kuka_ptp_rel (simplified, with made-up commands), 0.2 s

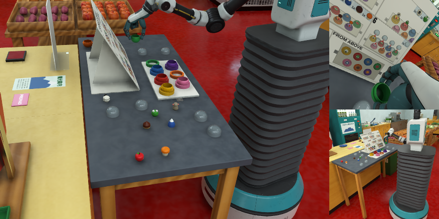R joints 26 32 92 17 -80 22, 545 -456 908, 1 -1 -100, 92 -39 1, 41, tips 15 17 125, 24 73 126, 7 74 125, -10 42 56, -22 42 51. Torso joints 341. Base. Camera 1105 940 1463, -40 -74 -55, -90 44 5

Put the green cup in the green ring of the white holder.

PTP_REL {A1 -0.63, A2 -6.36, A3 4.65, A4 -5.59, A5 -4.18, A6 -0.37}
GRIP(26.7)
